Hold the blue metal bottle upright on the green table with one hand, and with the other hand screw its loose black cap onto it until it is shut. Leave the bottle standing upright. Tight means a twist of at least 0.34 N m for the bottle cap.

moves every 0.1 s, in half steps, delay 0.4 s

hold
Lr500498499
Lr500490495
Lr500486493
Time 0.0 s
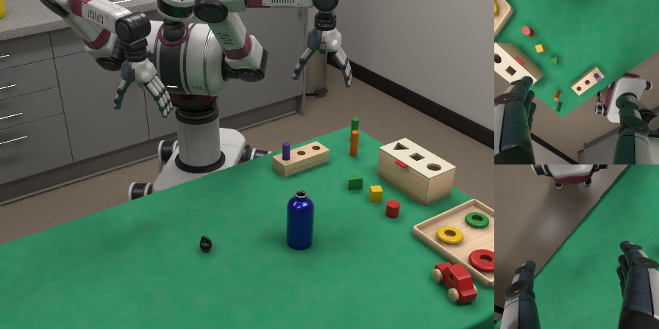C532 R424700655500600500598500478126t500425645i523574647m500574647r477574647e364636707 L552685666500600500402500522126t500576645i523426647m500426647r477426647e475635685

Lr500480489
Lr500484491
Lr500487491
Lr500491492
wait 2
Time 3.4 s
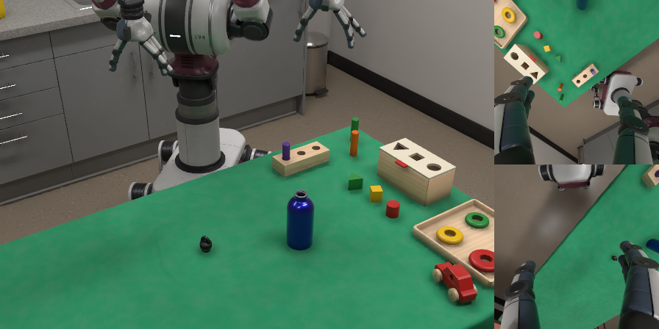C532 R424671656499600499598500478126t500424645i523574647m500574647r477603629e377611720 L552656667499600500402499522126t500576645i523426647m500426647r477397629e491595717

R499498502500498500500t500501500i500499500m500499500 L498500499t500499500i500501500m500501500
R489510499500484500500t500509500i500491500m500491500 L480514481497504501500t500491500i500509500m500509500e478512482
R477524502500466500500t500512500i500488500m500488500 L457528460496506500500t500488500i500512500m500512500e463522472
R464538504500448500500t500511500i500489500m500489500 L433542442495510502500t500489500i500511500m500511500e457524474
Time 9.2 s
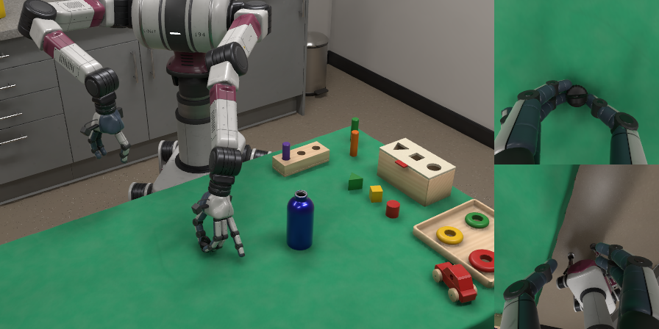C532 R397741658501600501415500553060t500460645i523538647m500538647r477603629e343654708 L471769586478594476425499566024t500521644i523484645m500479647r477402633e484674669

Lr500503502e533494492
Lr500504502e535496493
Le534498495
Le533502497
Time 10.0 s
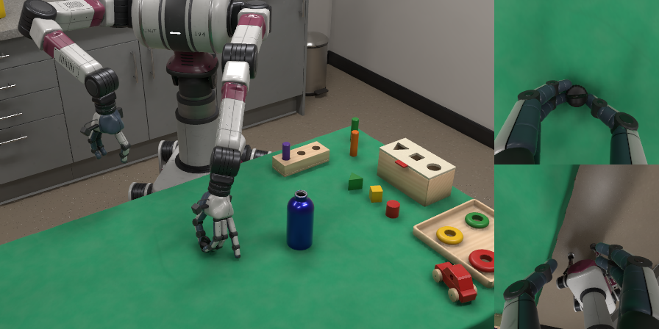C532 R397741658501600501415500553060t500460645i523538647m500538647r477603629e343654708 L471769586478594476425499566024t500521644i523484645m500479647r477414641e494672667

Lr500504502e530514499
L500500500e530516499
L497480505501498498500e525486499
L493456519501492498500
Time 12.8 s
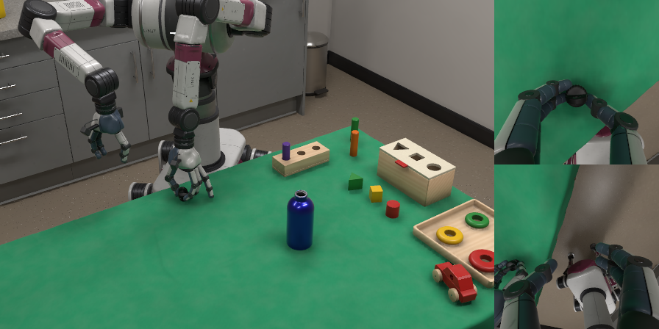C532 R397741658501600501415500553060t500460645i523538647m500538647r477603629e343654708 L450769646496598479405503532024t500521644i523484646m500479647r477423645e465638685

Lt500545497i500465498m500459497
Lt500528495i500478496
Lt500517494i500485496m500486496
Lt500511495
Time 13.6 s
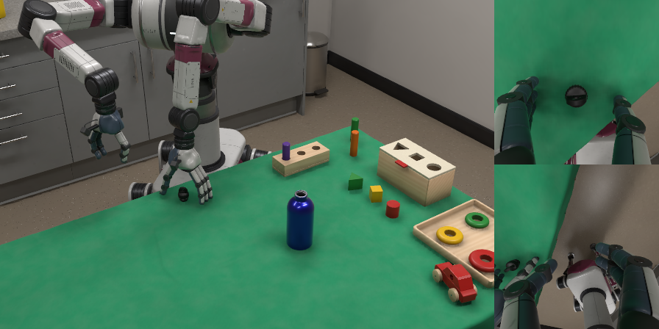C532 R397741658501600501415500553060t500460645i523538647m500538647r477603629e343654708 L450769646496598479405503532124t500571647i523432648m500429648r477426646e465638684

R504500500 L533434492507454575500t500499500i500502500m500502500r500503500e748490457
R513500497 L549428487501442586500t500499499r500503499e773522484
R525500495 L562428484496436588500e770552516
R540498491 L575434480487436574500t500499500i500499500m500499500r500499500
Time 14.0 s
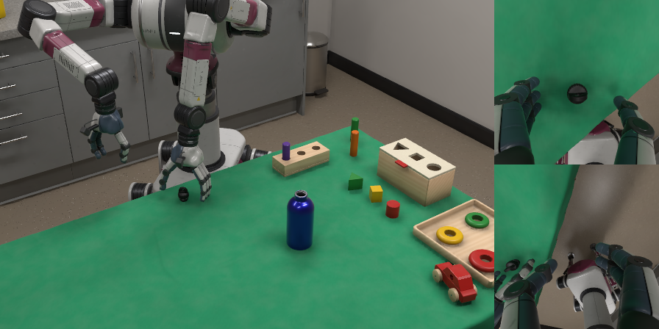C532 R397741658501600501415500553060t500460645i523538647m500538647r477603629e343654708 L451765646485597481404490524113t500567645i523436647m500436647r477436647e476634681

R556502488 L584448475479438554500t500489502i500505501m500505501r500505501
R573502481 L589460471474442529500t500498500i500500499m500501500r500501500
R586502481 L594472469470448510500t500495500i500502500m500503500r500503500e534508517
R590502481 L595482467469452491500t500504498i500498499m500498499r500498499e502496501
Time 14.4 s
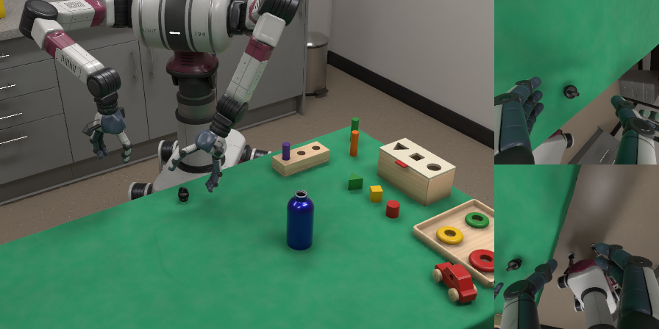C532 R400741657501600501415500553060t500460645i523538647m500538647r477603629e345654707 L459750643444576467422438489109t500565645i523438647m500438647r477438647e528636677

R589506480497500501500 L594494465472456477500t500503499e475496487
R590512478 L594506460473460460500
R590506476 L592506459474464449500r500499500
R590514483 L593518462478466437500
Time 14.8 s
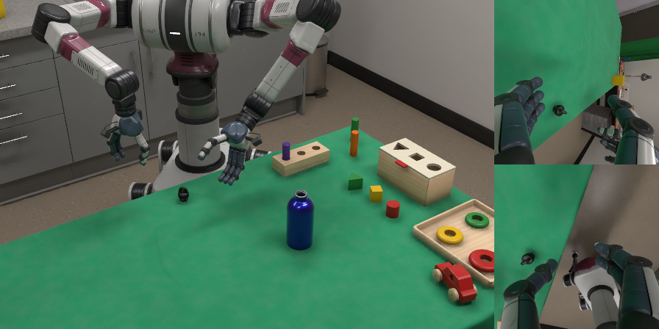C532 R414741654500600501415500553060t500460645i523538647m500538647r477603629e357656701 L478741637448553433448418475102t500560646i523440647m500440647r477440647e549642684

R586518481 L590528456480466429500
R572524482 L583540455480466420500
R554524487 L578546457480466416500e383588448
R530522493 L559548463483470419500
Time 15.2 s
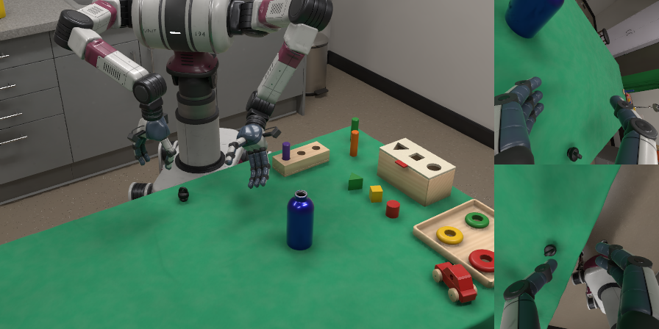C532 R433743649500600500415499553060t500460645i523538647m500538647r477603629e374659695 L498740628482546413436428475106t500563645i523438647m500439647r477439646e541641680

R515520497 L538546470483476431500
R505512498 L521536481487482451500
L510526489490486466500
R500502500 L504514493494492481500
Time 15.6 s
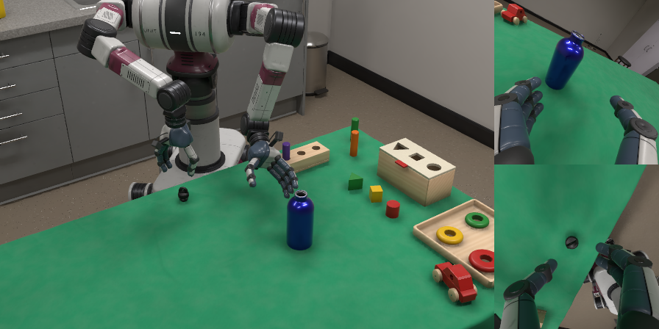C532 R449747646500600501415499553060t500460645i523538647m500538647r477603629e390665694 L517748619525530408413466466107t500563645i523438646m500438646r477438647e521653670

L502508496497496492500
hold
hold
hold
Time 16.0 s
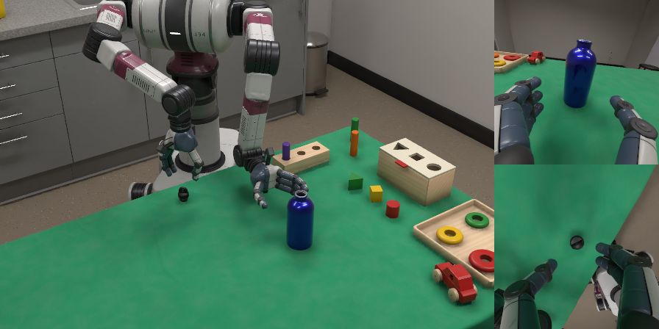C532 R451750645500600500415500553060t500460645i523538647m500538647r477603629e392667693 L523755614544508411411497455107t500563645i523438646m500438646r477438647e508671666

R498516499t500505499i500495500m500495500 L506512474t500494500i500505500m500505500r500505500
R496532498 L517524444
R496552498t500505500i500495500m500495500 L534526414501500498500t500495500i500505500m500505500r500505500
R498562499t500505500i500496500m500496500 L548518396501502498500i500505500m500505500r500505500
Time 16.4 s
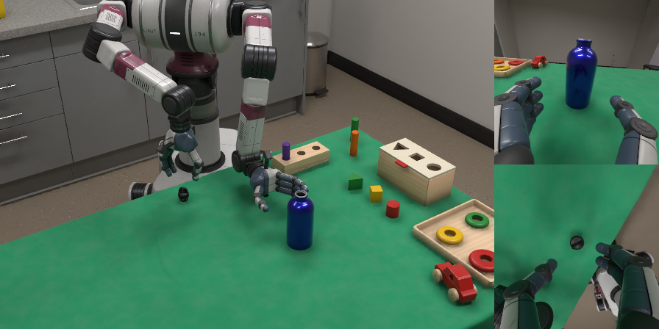C532 R451750645500600500415500553060t500460645i523538647m500538647r477603629e392668693 L524756614546505411411499454107t500563645i523438646m500438646r477438647e507673666

R497558501t500503500r500499501 L549510399i500505500m500506500r500505500
R497548501t500510499i500492499m500492499r500497503 L542506416t500502500i500505500m500506500r500505500
R500534500t500503500i500498500m500498500r500499500 L531502439t500503500i500506500m500506500r500505500
R500524500t500508499i500494499m500494499r500498502 L523502460i500506500m500506500r500505500
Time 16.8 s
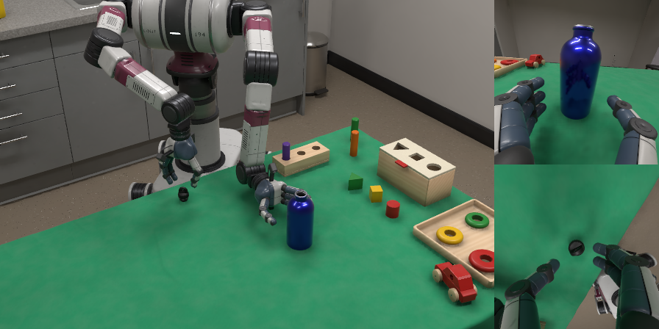C532 R450758645500600500415500553051t500464645i523533647m500533647r477603629e393672693 L529760600546505411411500454097t500558645i523443646m500443646r477443646e508678667

R500512500t500498500i500502500m500502500r500502498 L514500478i500506500m500506500r500505500
R500508500 L507502490i500506500m500506500r500505500
Li500505500m500506500r500505500
Rr500502498 Li500505500m500505500r500505500
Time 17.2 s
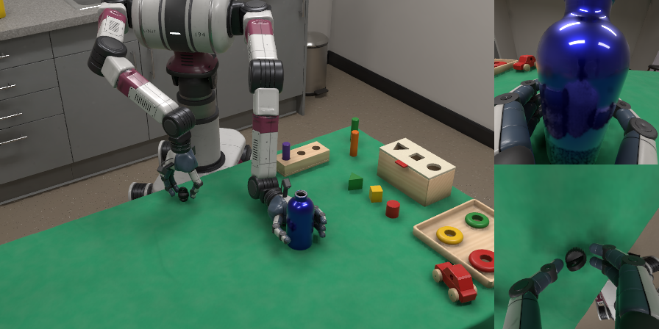C532 R450767645500600500415500553040t500470645i523528646m500528646r477600631e395678694 L536761584546504411411500454092t500560645i523449646m500450646r477449646e512685667

Li500505500m500505500r500505500
Li500505500m500505500r500505500
Li500505500m500505500r500505500
Li500505500m500505500r500505500
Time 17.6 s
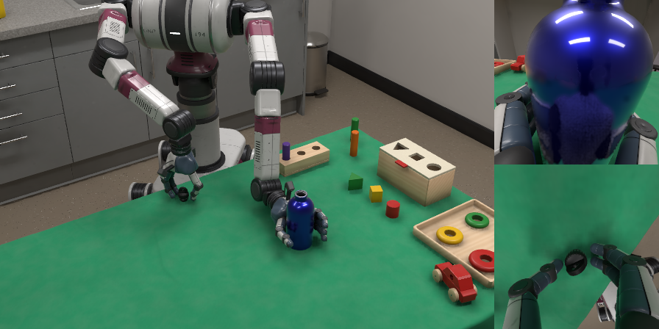C532 R450768645500600500415500553043t500469644i523529646m500529646r477600631e395680694 L538761582545505411411500454086t500561645i523456646m500457646r477455646e512686668

Li500505500m500505500r500505500
Li500505500m500505500r500505500
Li500505500m500505500r500505500
Li500505500m500505500r500505500
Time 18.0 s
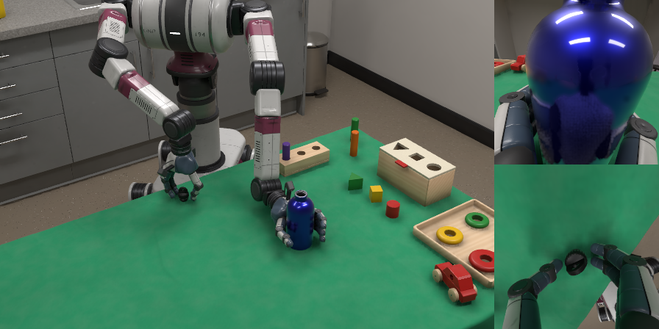C532 R450768645500600500415500553043t500469644i523530646m500530646r477601631e395680694 L538761582545505411411500454081t500561645i523461646m500462646r477460646e513686668

Li500505500m500505500r500505500
R500498500500498500500t500507500i500493500m500493500r500502498 Li500505500m500505500r500505500
R499498502500496500500t500511500i500489500m500489500 Li500505500m500505500r500505500
R499498502500496500500t500511500i500489500m500489500 Li500505500m500505500r500505500
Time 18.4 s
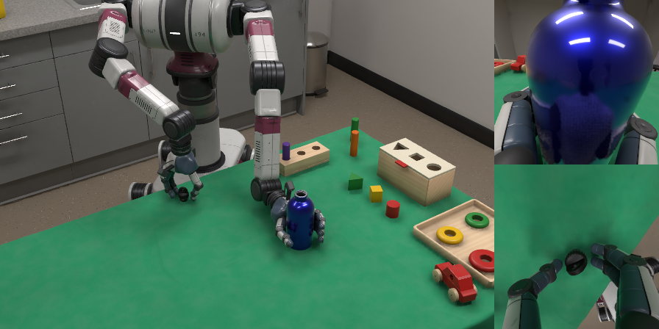C532 R450768645500600500415500553043t500469644i523530646m500530646r477601631e395680694 L538761582545505411411500454076t500561645i523467646m500468646r477465646e513686668

Rt500511500i500489500m500489500 Li500505500m500505500r500505500
Rt500502500i500489500m500499500 Li500505500m500505500r500505500
Rt500507498i500497499m500494498r500501499 Li500505500m500505500r500505500
R500500500t500516493i500492496m500487495r500498501 Li500505500m500505500r500505500
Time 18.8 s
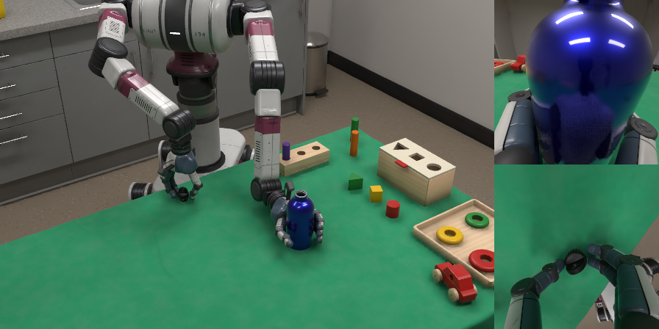C532 R450768645500600500414500552031t500475645i523523646m500523646r477600631e395679694 L538761582545505411411500454070t500561645i523472646m500473646r477471647e513686668

Rt500518492i500492495m500486494r500495504 Li500505500m500505500r500505500
Rt500519493i500489496m500484495r500494505 Li500505500m500505500r500505500
Rr500495504 Li500505500m500505500r500505500
Rt500517494m500483495r500497502 Li500505500m500505500r500505500
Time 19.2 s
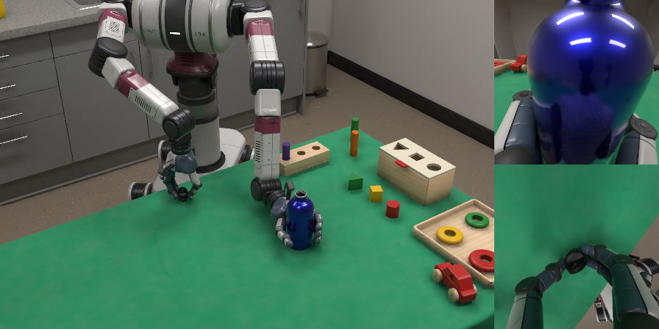C532 R450768645500600500414500551026t500477645i523517647m500521647r477600632e395679694 L538761582545505411411500455065t500561645i523478646m500479646r477477646e513686668

Ri500488496r500497502 Li500505500m500505500r500505500
Li500505500m500505500r500505500
Rr500497502 Li500505500m500505500r500505500
Li500505500m500505500r500505500
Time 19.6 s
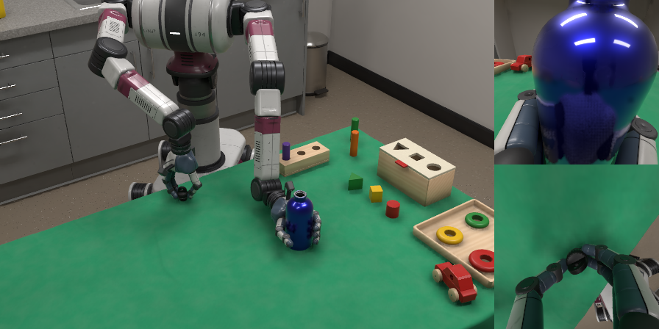C532 R450768645500600500414500551024t500480644i523517646m500521647r477592638e395679694 L538761582545505411411500455059t500561645i523483646m500484646r477482646e513686668

Li500505500m500501500r500505500
Li500505500m500499500r500505500
Li500502500r500501500
Lt500482500i500503498m500505498r500503498
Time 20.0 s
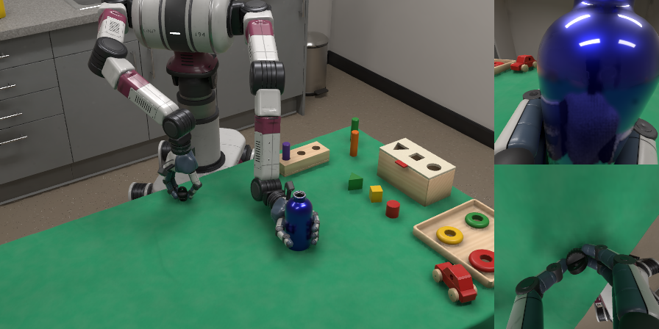C532 R450768645500600500414500551024t500480644i523517646m500521647r477589640e395679694 L538761582545505411411500455054t500561645i523489647m500489647r477488647e513686668

Lt500471499i500507496m500511496r500508496
Lt500464497i500512494m500514494r500513494
Lt500474497i500513494m500513495r500514494
Lt500480497i500516495m500515495r500517494
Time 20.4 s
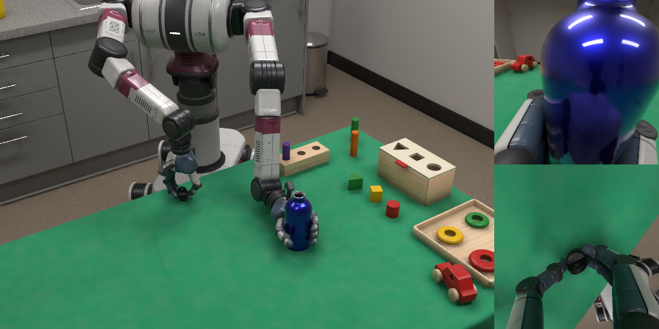C532 R450768645500600500414500551024t500480644i523517646m500521647r477587641e395679694 L538761582545505411411500455054t500561645i523492647m500489647r477490647e513686668

Li500515495r500516494
Lm500515495
hold
hold
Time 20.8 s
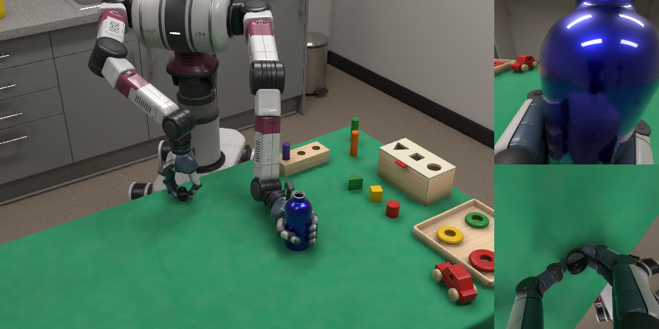C532 R450768645500600500414500551024t500480644i523517646m500521647r477587641e395679694 L538761582545505411411500454025t500537644i523495644m500494645r477494645e513686668

R500482500500482500500 L475492514500508500500
R500462500500460500500 L446484531500516500500
R500440500500440500500 L417480550500526500500e470456494
R500428500500428500500t500519493i500487495m500480493 L397484562500532500500
R498424499500422500500t500521491i500485494m500479492 L385490567498534499500
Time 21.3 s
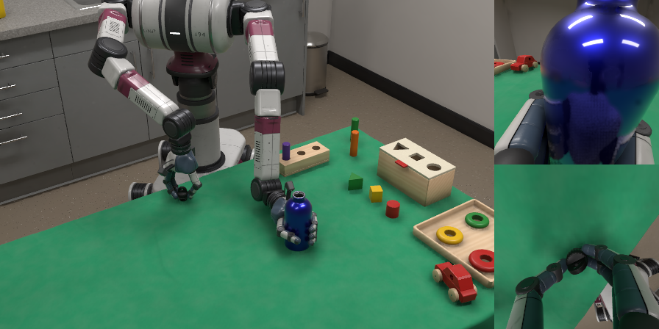C532 R450768645500600500414500550024t500480644i523517646m500521647r477587641e395679694 L537761582545505411411500455025t500537643i523496645m500495646r477495645e513686668

R500422500500420500500t500524489i500483493m500477490 L382494568498534499500
R501422498502418501500m500477491 L382496568500536500500m500516493
R499422497502418501500 L382496568500536500500
R498422499501418498500 L382500568500536500500e443498507
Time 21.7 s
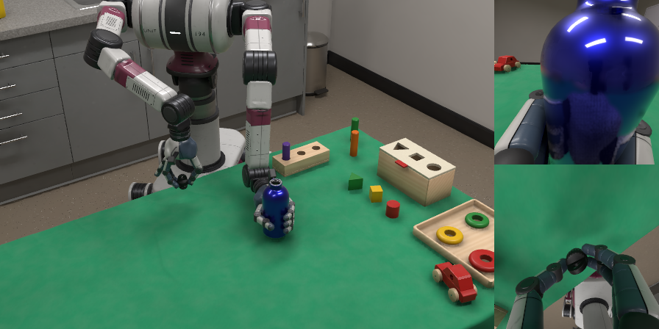C532 R450755645500600499400500507024t500479644i523517646m500521647r477587641e392673693 L519758593527505404404500473025t500537643i523496645m500495646r477495645e507678667

R498422499501420498500 L382500568498536499500e437504509
R497422496500420500500 L382502570498536499500e439506510
R499424497502418501500 L383504571500534500500e440510512
R498422495502418501500 L382506568499536502500e440510517
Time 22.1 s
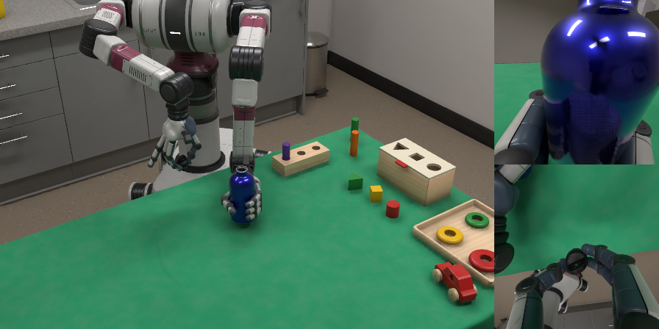C532 R450738645500600500413499450023t500480644i523516646m500520647r477587641e389665694 L494757608502505400400500498025t500538643i523496645m500495646r477495645e498674667

R496428494500422500500 L383508566499536502500e441514519
R495458493500430500500 L401510558500530500500e448514519
R492492489500442500500 L420512547500524500500e456512516
R496512491500460500500 L443512532500518500500
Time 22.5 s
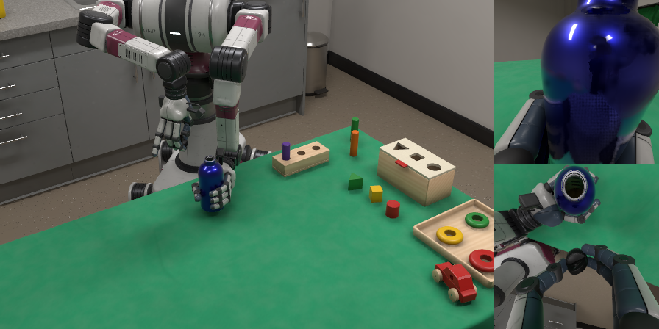C532 R449722645500600500456500410023t500480644i523516646m500520647r477587641e388657694 L469758622478505403403501522025t500538643i523496645m500495646r477495645e485675669

R497516496500474500500 L463510519500512500500
R500512500t500521491i500486495m500479492 L481506511500508500500
R500506500500496500500t500516494i500490497m500483494 L494504504
R501502498500498500500 L500502500
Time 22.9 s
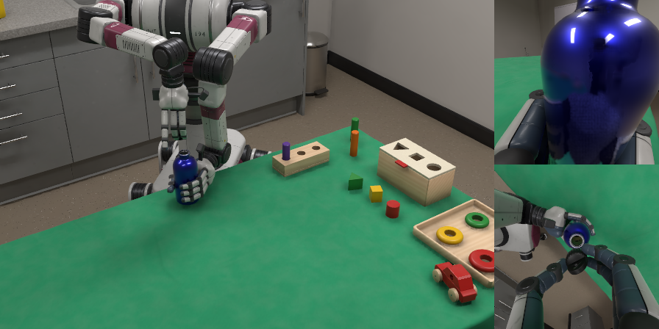C532 R448715643500600500502500400023t500480644i523516646m500520647r477587641e388655695 L449760634459505409409500541025t500538643i523496645m500495646r477495645e474678673

hold
Ri500489496
hold
hold
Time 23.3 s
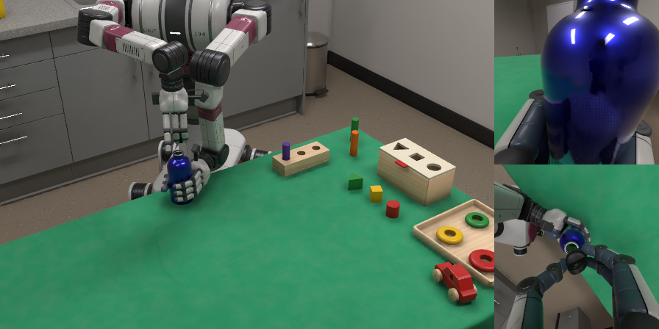C532 R448717642500600500511500401023t500480644i523517646m500521647r477587641e388656695 L445761636455505411411500545025t500538643i523496645m500495646r477495645e472680674

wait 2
R495510506498500499500 Lm500517492r500514494
R489520512
R488528514496500500500
R490532511
R494534508498500499500
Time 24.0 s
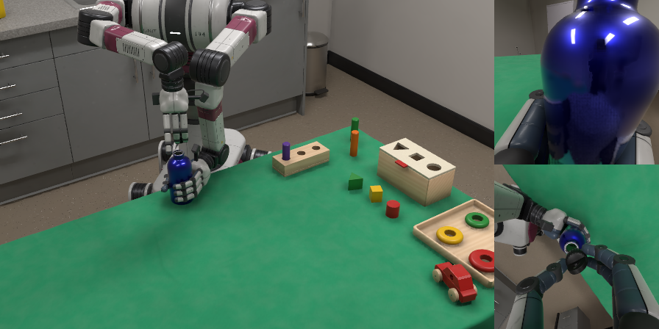C532 R448717642500600500511500401024t500479644i523517646m500521647r477587641e388656695 L445761636455505411411500545025t500538643i523496645m500495645r477495645e472680674

R496528504
R499520502
R500514500
R500510500
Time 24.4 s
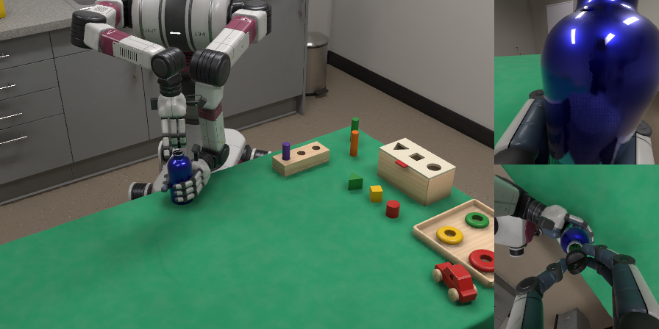C532 R446723645500600497511497401024t500479644i523517646m500521647r477587641e383658695 L446761636455505411411500545024t500538643i523496645m500496645r477495645e472680674

R500508500
R500506500
hold
hold
